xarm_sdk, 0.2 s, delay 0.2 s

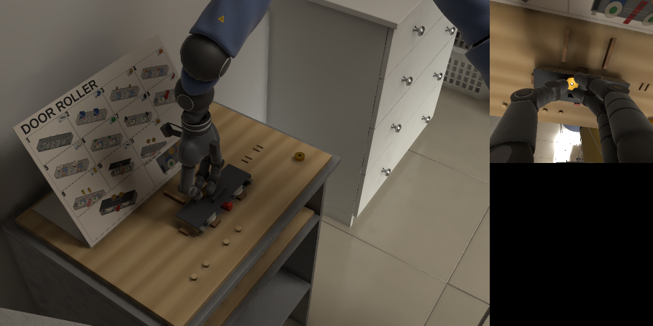R 474 -723 74, 1 0 -100, -92 -39 -1, 7, tips 0 -16 176, 15 14 178, -15 12 178. Base. Camera 956 56 1023, -44 -57 -69, -79 61 0
arm.set_servo_cartesian([474.0, -723.3, 73.5, -179.7, 0.0, -67.4])
arm.set_gripper_position(37)
arm.move_thumb(0.0, -16.3, 175.6)
arm.move_index(15.2, 13.6, 177.6)
arm.move_middle(-15.2, 11.9, 178.5)
base.move(0.0, 0.0, 0.0)

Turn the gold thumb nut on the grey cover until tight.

arm.set_servo_cartesian([473.6, -723.3, 71.0, -179.5, 0.3, -115.2])
arm.set_gripper_position(0)
arm.move_thumb(0.0, -13.5, 174.9)
arm.move_index(15.2, 11.4, 176.9)
arm.move_middle(-15.2, 7.6, 176.8)
